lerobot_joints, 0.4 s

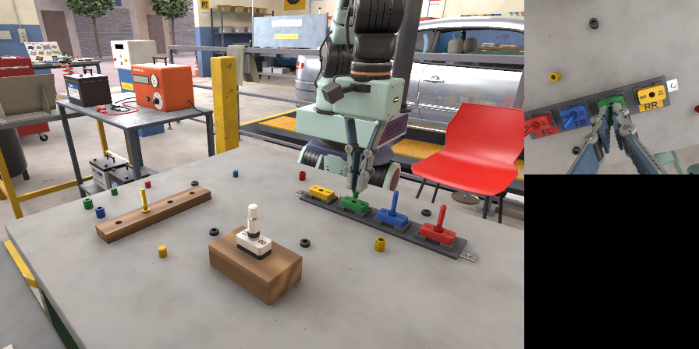R joints -44 23 -9 111 5 46 32, 393 264 952, 0 0 -100, 0 -100 0, 6. Torso joints 359. Base. Camera 917 512 1201, -67 -63 -39, -68 73 -1
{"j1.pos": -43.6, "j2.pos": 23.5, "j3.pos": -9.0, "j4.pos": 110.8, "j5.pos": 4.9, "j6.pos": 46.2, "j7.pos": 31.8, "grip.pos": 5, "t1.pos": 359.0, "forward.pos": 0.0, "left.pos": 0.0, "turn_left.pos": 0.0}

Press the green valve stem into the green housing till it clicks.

{"j1.pos": -43.3, "j2.pos": 23.9, "j3.pos": -8.9, "j4.pos": 111.1, "j5.pos": 5.1, "j6.pos": 45.4, "j7.pos": 31.5, "grip.pos": 0, "t1.pos": 359.0, "forward.pos": -0.1, "left.pos": 0.0, "turn_left.pos": 0.0}
